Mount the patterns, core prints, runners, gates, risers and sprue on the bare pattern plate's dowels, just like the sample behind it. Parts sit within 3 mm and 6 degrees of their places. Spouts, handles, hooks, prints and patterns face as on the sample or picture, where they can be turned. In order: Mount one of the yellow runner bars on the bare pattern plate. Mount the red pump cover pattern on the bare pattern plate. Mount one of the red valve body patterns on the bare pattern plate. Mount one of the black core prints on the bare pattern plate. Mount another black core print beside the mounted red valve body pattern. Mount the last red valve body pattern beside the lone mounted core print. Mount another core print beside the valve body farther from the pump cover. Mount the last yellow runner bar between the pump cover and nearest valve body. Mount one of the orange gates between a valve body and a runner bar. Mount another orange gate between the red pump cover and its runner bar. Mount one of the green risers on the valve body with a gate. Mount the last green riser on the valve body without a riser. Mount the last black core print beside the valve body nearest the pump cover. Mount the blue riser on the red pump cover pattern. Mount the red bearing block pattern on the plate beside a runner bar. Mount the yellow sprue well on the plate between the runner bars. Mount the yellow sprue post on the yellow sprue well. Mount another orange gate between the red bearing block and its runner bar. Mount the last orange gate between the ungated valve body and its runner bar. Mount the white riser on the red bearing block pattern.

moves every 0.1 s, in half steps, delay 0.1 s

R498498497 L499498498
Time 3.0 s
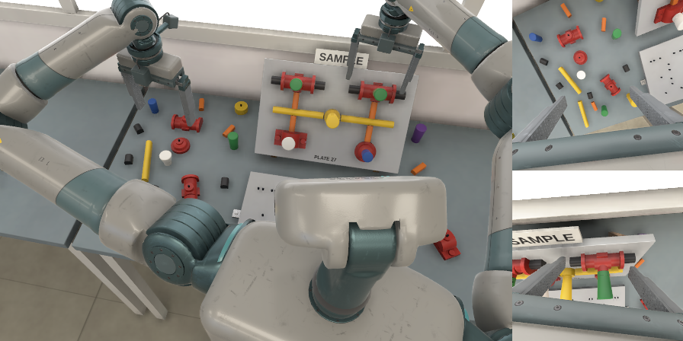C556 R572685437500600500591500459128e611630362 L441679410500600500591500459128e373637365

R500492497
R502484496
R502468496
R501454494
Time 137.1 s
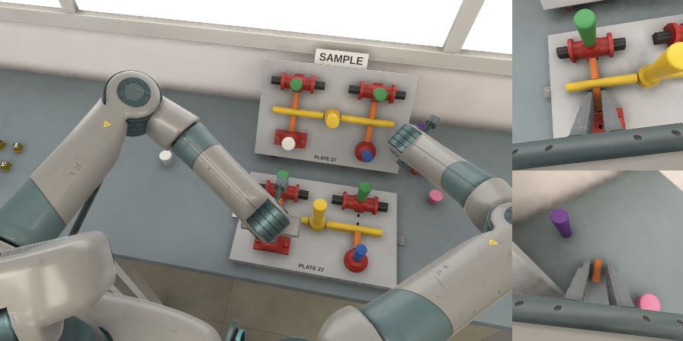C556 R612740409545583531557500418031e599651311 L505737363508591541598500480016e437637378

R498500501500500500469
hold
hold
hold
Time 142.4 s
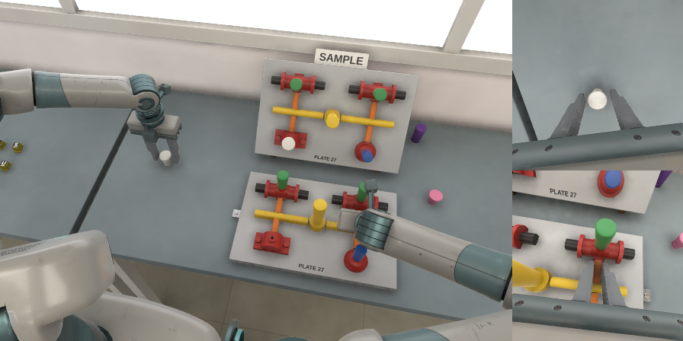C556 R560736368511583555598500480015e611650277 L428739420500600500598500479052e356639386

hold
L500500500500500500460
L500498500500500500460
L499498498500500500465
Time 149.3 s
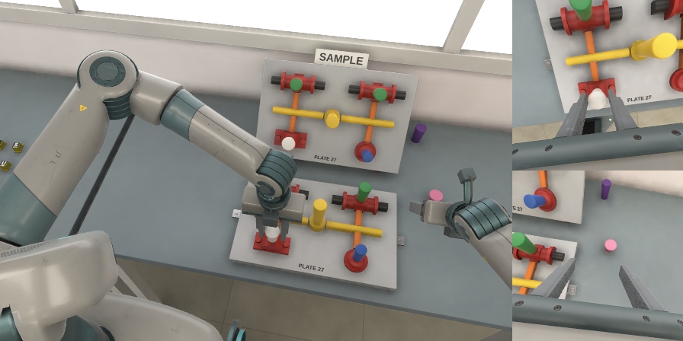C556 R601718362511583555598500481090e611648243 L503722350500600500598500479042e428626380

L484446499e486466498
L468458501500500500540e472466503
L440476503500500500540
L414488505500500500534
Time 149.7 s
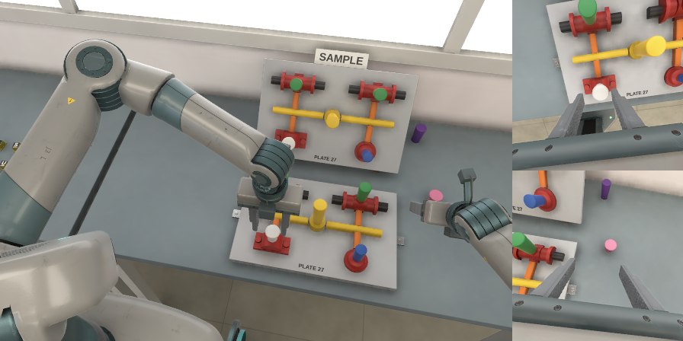C556 R601718362511583555598500481090e611648243 L499715351500600500598500479082e423620381

L390496507
L376498508
L369498509
L370498507e391490515
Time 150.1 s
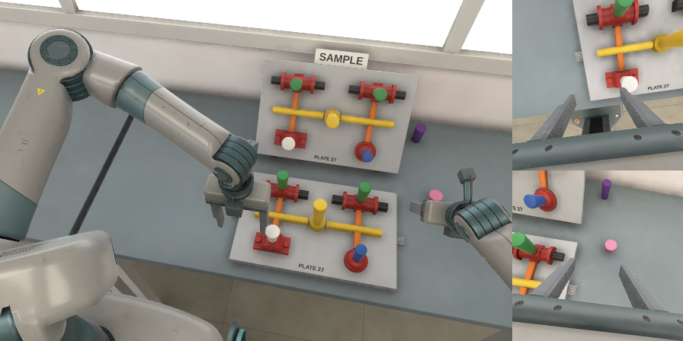C556 R601718362511583555598500481090e611648243 L479714352501600500598499479090e406618385

L388500504e404490509
L410502503
L441504502
L466506501
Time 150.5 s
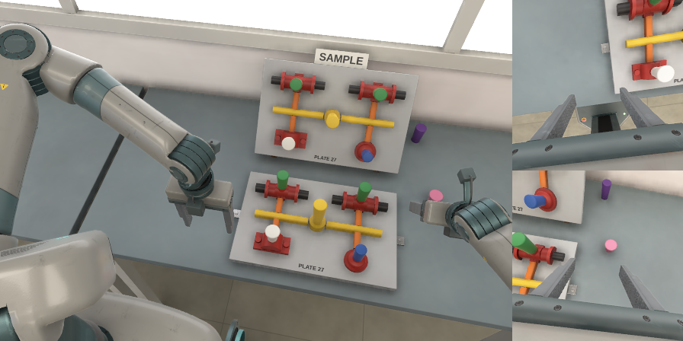C556 R601718362511583555598500481090e611648243 L463715353501600500598499479090e391617386

hold
hold
hold
hold
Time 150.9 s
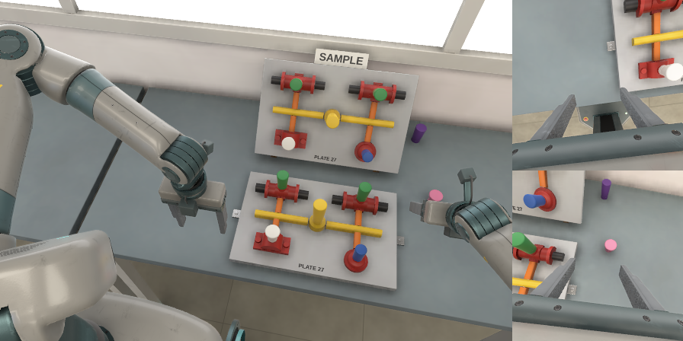C556 R601718362511583555598500481090e611648243 L462716353500600500598500479090e390617386

hold
hold
hold
hold
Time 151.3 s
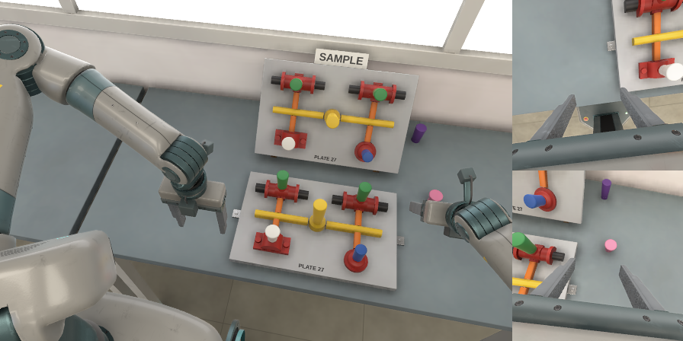C556 R601718362511583555598500481090e611648243 L462716353500600500598500479090e390617386

hold
hold
hold
hold
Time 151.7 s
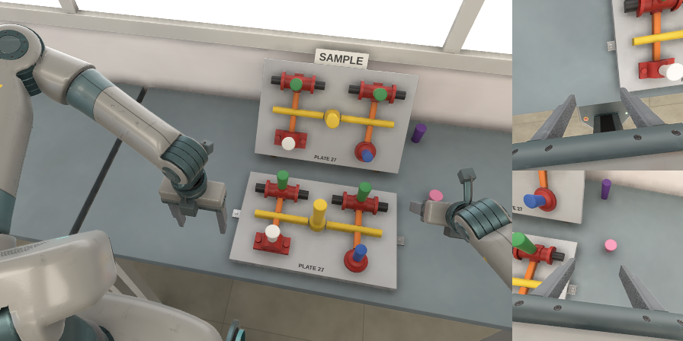C556 R601718362511583555598500481090e611648243 L462716353500600500598500479090e390617386

done
